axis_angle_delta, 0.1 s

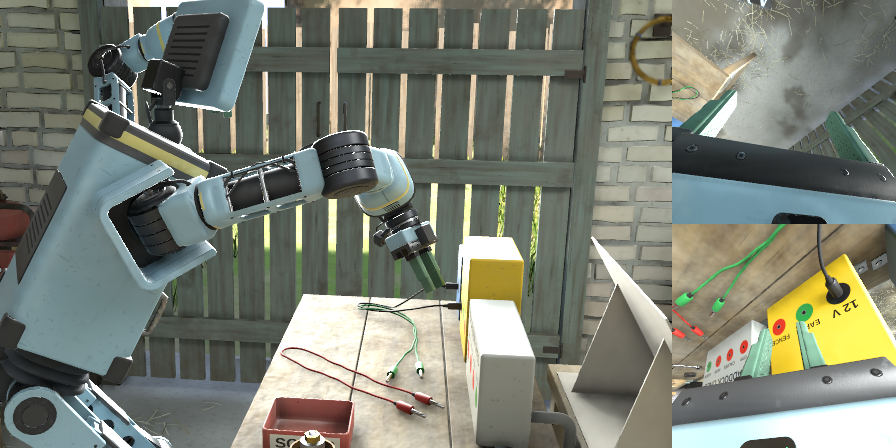R 588 -301 130, 27 -46 -84, 86 51 0, 31. L 328 322 432, 0 0 -100, 0 100 0, 110. Base. Camera -170 -1540 588, 39 89 -23, 92 -40 1

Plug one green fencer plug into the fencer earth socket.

right position: -2.4 -2.3 -0.3; rotation: 0.00 0.00 -1.00 14.5
left position: 0.0 0.0 0.0
